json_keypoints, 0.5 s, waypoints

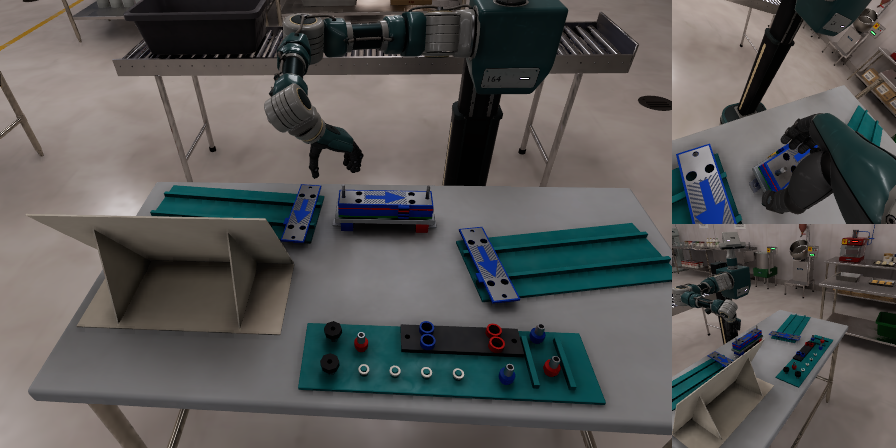R 385 -420 159, -10 -7 -99, -54 84 -1, 67, tips 15 6 125, 21 87 125, 4 87 125, -12 88 122, -27 89 109. Base. Camera 1254 -326 751, -75 -8 -66, -7 100 -4
{"arm": {"points": [397.0, -411.7, 278.5, 408.7, -456.7, 159.6, 361.8, -383.8, 159.1], "thumb": [14.8, 5.7, 124.6], "index": [20.6, 87.5, 125.3], "middle": [3.8, 87.4, 125.3], "ring": [-12.4, 88.0, 121.7], "little": [-27.2, 88.7, 109.3]}, "base": [0.0, 0.0, 0.000]}

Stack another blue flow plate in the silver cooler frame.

{"arm": {"points": [395.8, -464.1, 260.8, 389.1, -510.3, 142.0, 372.9, -424.9, 141.5], "thumb": [14.8, 5.5, 124.6], "index": [20.5, 86.9, 125.3], "middle": [3.8, 87.2, 125.3], "ring": [-12.4, 88.5, 121.7], "little": [-27.5, 89.1, 109.4]}, "base": [0.0, -0.1, 0.000]}
